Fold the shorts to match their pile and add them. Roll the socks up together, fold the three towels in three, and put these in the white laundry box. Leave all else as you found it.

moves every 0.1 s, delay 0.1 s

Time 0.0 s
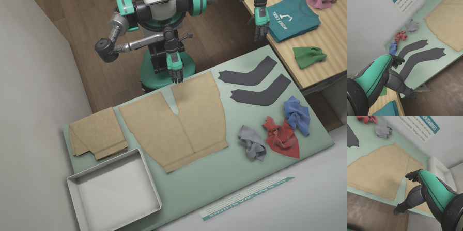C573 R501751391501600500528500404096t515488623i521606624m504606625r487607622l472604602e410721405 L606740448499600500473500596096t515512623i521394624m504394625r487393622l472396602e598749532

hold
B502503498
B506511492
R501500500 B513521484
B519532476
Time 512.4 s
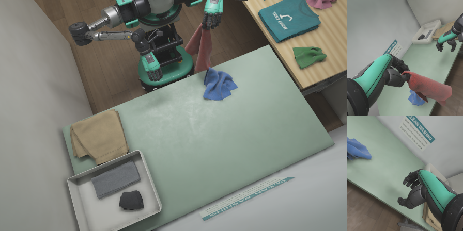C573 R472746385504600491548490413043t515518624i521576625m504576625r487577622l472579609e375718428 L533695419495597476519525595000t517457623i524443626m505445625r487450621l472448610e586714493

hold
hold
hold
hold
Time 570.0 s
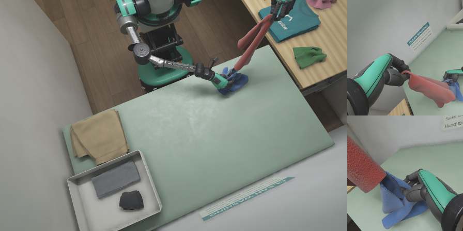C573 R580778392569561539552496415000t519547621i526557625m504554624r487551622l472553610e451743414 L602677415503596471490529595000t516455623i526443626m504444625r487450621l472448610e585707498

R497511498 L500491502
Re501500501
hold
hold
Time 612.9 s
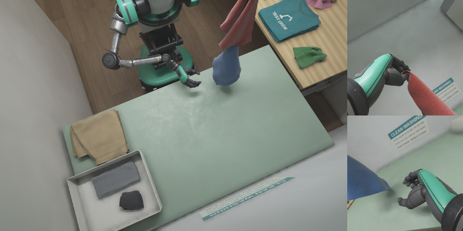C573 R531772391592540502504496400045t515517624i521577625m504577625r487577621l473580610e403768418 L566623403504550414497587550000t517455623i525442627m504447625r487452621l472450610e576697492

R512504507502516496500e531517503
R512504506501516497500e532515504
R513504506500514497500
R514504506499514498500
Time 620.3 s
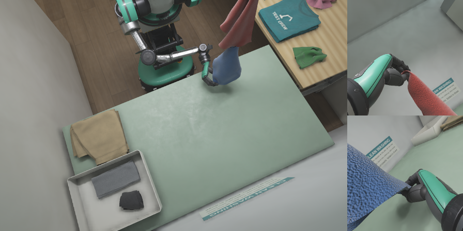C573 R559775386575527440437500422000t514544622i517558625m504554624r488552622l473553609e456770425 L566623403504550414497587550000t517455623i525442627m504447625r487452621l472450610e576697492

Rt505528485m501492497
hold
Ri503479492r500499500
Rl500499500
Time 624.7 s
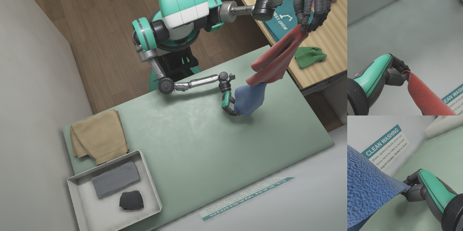C573 R586775339575527439437500422000t518544623i523558626m504552624r488549622l473551609e483770379 L593623357504550414498587550000t517455623i525442627m504447625r487452621l472450610e604697445

hold
hold
R492497498501495502500 L503509502503499500500
R485494495503490505500 L507519502507499500500
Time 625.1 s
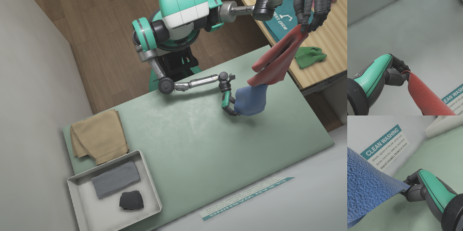C573 R586775339575527439437500422000t518544623i523558626m504552624r488549622l473551609e483770379 L593623357504550414498587550000t517455623i525442627m504447625r487452621l472450610e604697445

R480492493504487507500 L509524502509498501500
R480491494503486506500 L508525501509498501500
R480491494503486506500e463491484 L509525502508498500500
R481491495503487506500 L509526502508499500500
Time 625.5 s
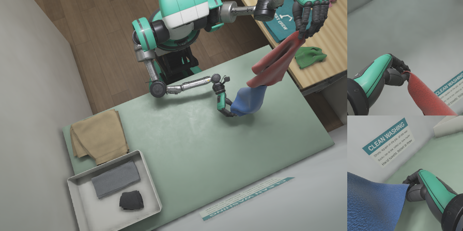C573 R581773338580534451448499414000t518544623i523558626m504552624r488549622l473551609e470769372 L596631357505558419496582558000t517455623i525442627m504447625r487452621l472450610e607700447

R482489495503487506500 L509527502509499501500
R482490495503486507500 L507528501509498501500
R481488495502487508500 L507528500509498501500
R480488496501489509500 L507529500509499500500
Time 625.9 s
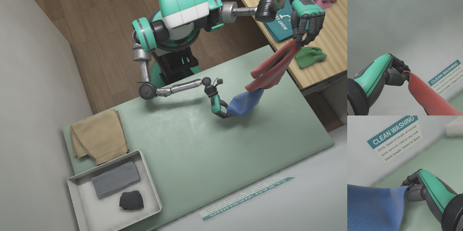C573 R573769336585544471468499405000t518544623i523558626m504552624r488549622l473551609e456765368 L601645358507568427493573568000t517455623i525442627m504447625r487452621l472450610e610704448

R479487497501489510500e474480493 L508529500508499501500e508509507
R479486497501489511500 L508530499508499501500e508510508
R479485498500489511500 L507531499508499501500
R479485498500489510500 L506532498509500501500
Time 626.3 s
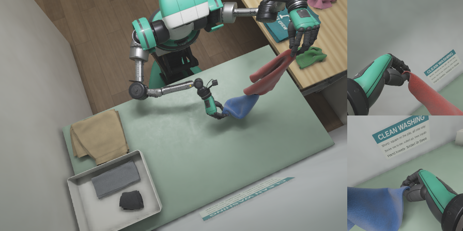C573 R564765335581556485484497401000t518544623i523558626m504552624r488549622l473551609e445757365 L604657358507576435491565575000t517455623i525442627m504447625r487452621l472450610e613708451

R479485498501489510500 L507533498508499501500
R479484498501489510500 L507534497508499501500
R480483500500489510500 L508534497508499501500
R481483500500490510500 L508534497509499501500
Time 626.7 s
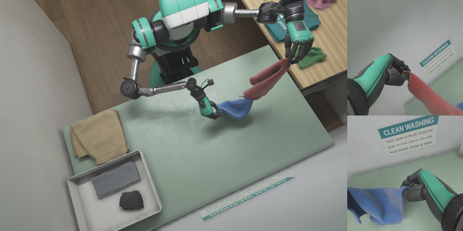C573 R555759334574567497500497400000t518544623i523558626m504552624r488549622l473551609e436750364 L607671357507583445489556582000t517455623i525442627m504447625r487452621l472450610e616713452

R482483500500490511500 L508535498509499501500
R484482500501489510500 L507535498509499501500e505511508
R487482502501489510500 L508535498508499501500
R489482502500489510500 L509535498508499501500
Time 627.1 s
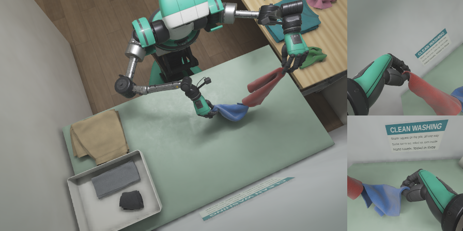C573 R548753335563577508515498401000t518545623i523558626m504552624r488549622l473551609e431743364 L610686357506589455487545588000t517455623i525442627m504447625r487452621l472450610e619718454

R491482503498490510500 L511538498507499501500
R493480503495492508500 L511537498506499501500
R493480505494493508500 L512537499505499501500
R493479505494492508500 L512537500504499500500
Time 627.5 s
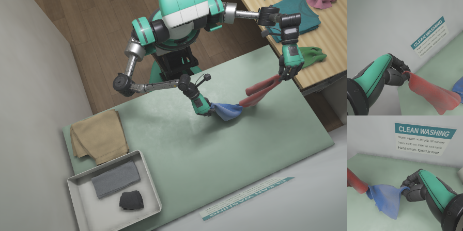C573 R543745336551585513529498404000t518545623i523558626m504552624r488549622l473551609e432737364 L614702356505593464485536592000t517455623i525442627m504447625r487452621l472450610e621723457

R493478505494492508500 L513538500504499500500
R494478505494492508500 L514539499505499501500e505512513
R495478505494493507500e504483500 L515540499505499501500e504510512
R495478504495493507500i497478491 L515541499505499501500
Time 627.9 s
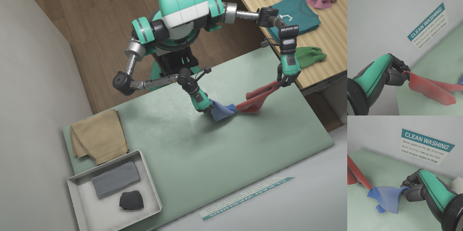C573 R540738338541591511538494408000t518545623i523558626m504552624r488549622l473551609e433732364 L619716356505595469484531594000t517455623i525442627m504447625r487452621l472450610e623729461

R496475504494493507500 L513538500504499501500
R496480505494492508500 L513542502505499501500
R498479505494492508500 L512541501505499501500
R498479504494493508500t502528484 L512541500505499501500
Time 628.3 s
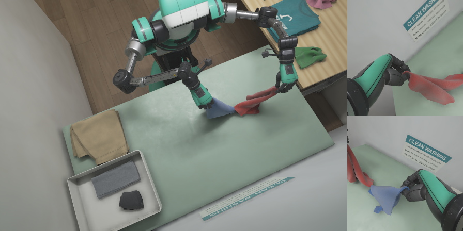C573 R538728340529596506550491414000t518545623i521558626m504552624r488549622l473551609e436726364 L625735356504597476482524595000t517455623i525442627m504447625r487452621l472450610e624734465

R499479505494494506500 L511541501
R499480505494495505500 L510540502502500500500
R499480505494496504500 L510541502502500500500
R499481504495496504500 L509541502e501507509
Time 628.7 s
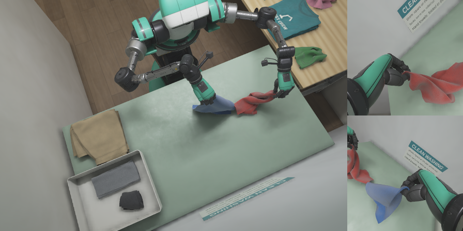C573 R537720341520598500558489420000t518545622i521558626m504552624r488549622l473551609e439720364 L630752357503598481481519596000t517455623i525442627m504447625r487452621l472450610e624739469

R499481503495496504500 L509542502502500500500e501506509
R499482503494495505500e505485503 L508542502
R499481503494495505500 L508542502502500500500
R499482503495496504500 L508539503
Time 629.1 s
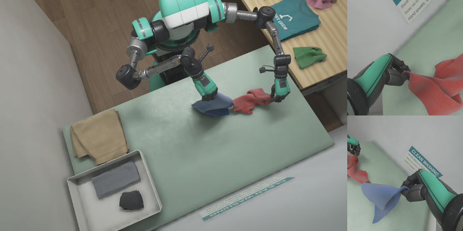C573 R536713342514599494564486424000t518545622i521558626m504552624r488549622l473551609e442715365 L634770357503599484481516597000t517455623i525442627m504447625r487452621l472450610e625742472

R500489503497498502500 L504525502
L501510501
hold
R499499500
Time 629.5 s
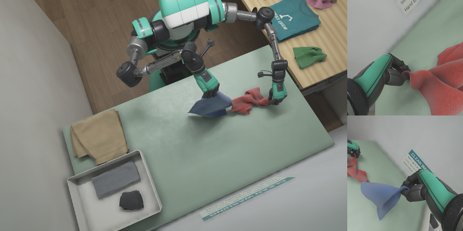C573 R536708343510599489567485427000t518545622i521558626m504552624r488549622l473551609e443712366 L636781358503599485481515597000t517455623i525442627m504447625r487452621l472450610e624744473

hold
hold
hold
R500499500
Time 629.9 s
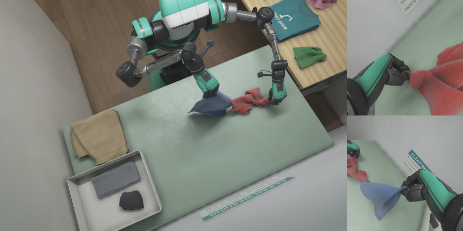C573 R536708343510599489567485427000t518545622i521558626m504552624r488549622l473551609e443712366 L636781358503599485481515597000t517455623i525442627m504447625r487452621l472450610e624744473

hold
hold
hold
hold
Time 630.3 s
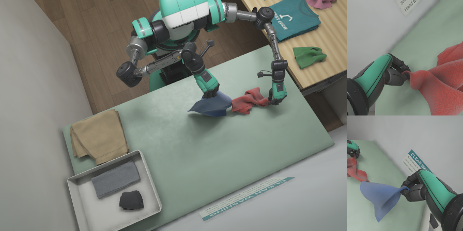C573 R536708343510599489567485427000t518545622i521558626m504552624r488549622l473551609e443712366 L636781358503599485481515597000t517455623i525442627m504447625r487452621l472450610e624744473

hold
hold
hold
hold
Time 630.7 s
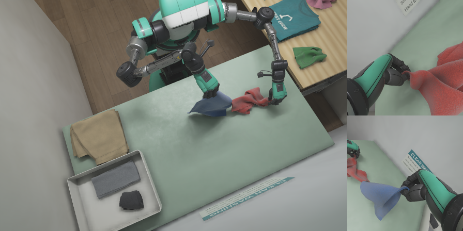C573 R536708343510599489567485427000t518545622i521558626m504552624r488549622l473551609e443712366 L636781358503599485481515597000t517455623i525442627m504447625r487452621l472450610e624744473

hold
hold
hold
hold
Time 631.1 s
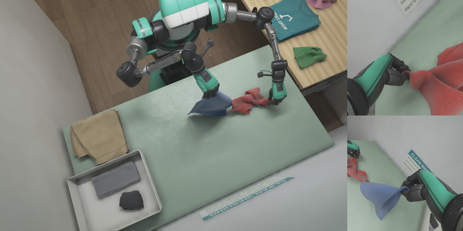C573 R536708343510599489567485427000t518545622i521558626m504552624r488549622l473551609e443712366 L636781358503599485481515597000t517455623i525442627m504447625r487452621l472450610e624744473

hold
hold
hold
hold
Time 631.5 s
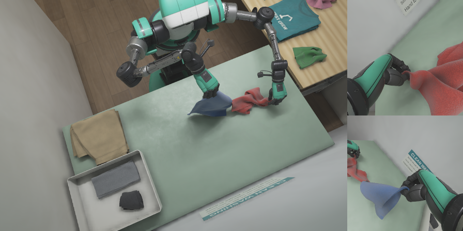C573 R536708343510599489567485427000t518545622i521558626m504552624r488549622l473551609e443712366 L636781358503599485481515597000t517455623i525442627m504447625r487452621l472450610e624744473

hold
hold
hold
hold
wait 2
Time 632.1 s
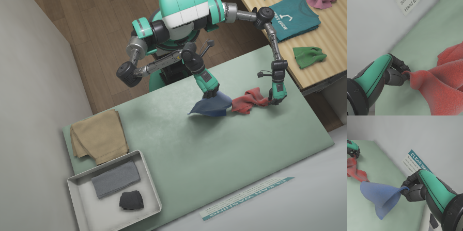C573 R536708343510599489567485427000t518545622i521558626m504552624r488549622l473551609e443712366 L636781358503599485481515597000t517455623i525442627m504447625r487452621l472450610e624744473

hold
hold
hold
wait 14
R507499490497500498500 L500491492498500500500
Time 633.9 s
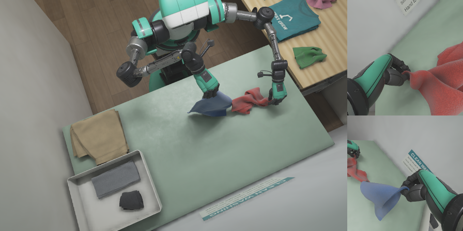C573 R536708343510599489567485427000t518545622i521558626m504552624r488549622l473551609e443712366 L636781358503599485481515597000t517455623i525442627m504447625r487452621l472450610e624744473

R515499479495499496500 L499484484495501500500
R520500474495499495500 L499481479493502499500
R520500474495500495500 L499485478493502499500
R519500476495500495500 L499486478493502499500
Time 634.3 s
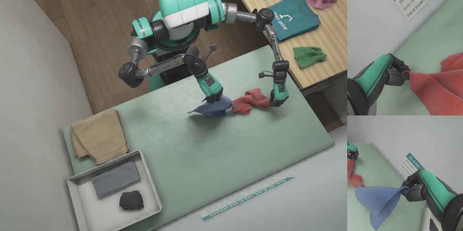C573 R542708336514598485567479429000t518545622i521559626m504552624r488549622l473551609e446713366 L636776352504598479482521596000t517455623i525442627m504447625r487452621l472450610e624744470

R519499478494500495500 L499489478493502499500
R519500479494500495500e509500500 L500492478493501498500
R519500479494500495500e510500500 L500496477493501498500
R519500479495500495500 L500498475495501499500
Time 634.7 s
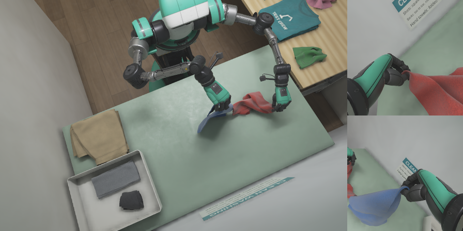C573 R550708326521595478565470430000t518545622i521559626m504552624r488549622l473551609e451714365 L636771343505595470485530594000t517455623i525442627m504447625r487452621l472450610e623745464

R520502479496500496500 L501502472
R521502478496500496500 L502502468
R521504478495500496500 L502505467
R521505481495500495500 L502506469
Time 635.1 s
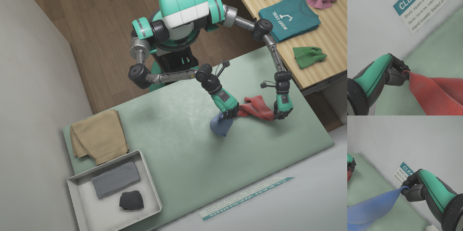C573 R557708318525593473564463432000t518545622i521559626m504552624r488549622l473551609e458715365 L636771333505594466486534593000t517455623i525442627m504447625r487452621l472450610e620747453

R520505484496500496500 L502506471
R518505489496500496500 L501507476
R515505495496501496500 L500508481
R513505502497501497500 L500511488
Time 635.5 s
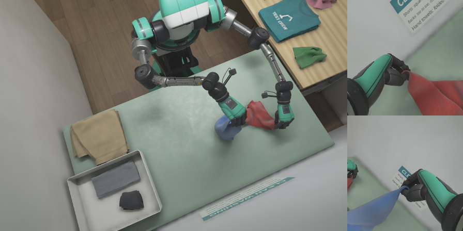C573 R567711310531589468561455435000t518545622i521559627m504552624r488549622l473551609e464717366 L637774319505594466486534593000t517455623i525442627m504447625r487452621l472450610e613747440

R511504508498502499500 L500513492
R509504512499502500500 L500516495e495503494
R508504514500502500500 L500516495e496503495
R507504514500502500500e502497501 L499513496e496503496
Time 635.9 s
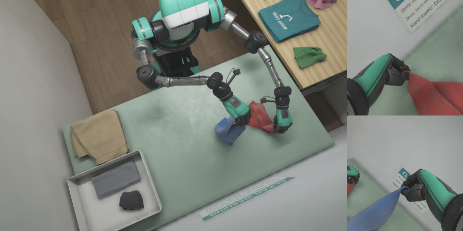C573 R571713311532588464559452435000t518545622i521559627m504552624r488549622l473551609e466718366 L637779315505594466486534593000t517455623i525442627m504447625r487452621l472450610e610749435

R507502514500503500500 L499511498
R505499515501503500500 L500505499t501482491i495515493m501502497r500494501l499495500
R505499516502503501500 Lt499504499i497500498m500491500r500486501l499487501
R504498516502503501500 Lt499521502i497488499m500488500r500482500l499479500
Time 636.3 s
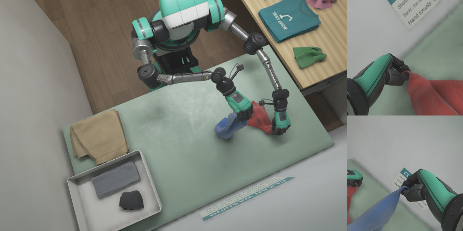C573 R575714318530588463556452432000t518545622i521559627m504552624r488549622l473551609e468717367 L637785314506594466486534593000t517455623i525442627m504446625r487451622l472449610e609750434

R504497517502504502500 Lt499524502i498487499m500486501r500482500l501483499
R503497518502504502500 Lt500521501i498488499m500488500r500489499l501491499
R502496519502504502500 L500499501t500508500i499496499m500493500l501496499
R502496519502503501500 Lt500501500m500498500
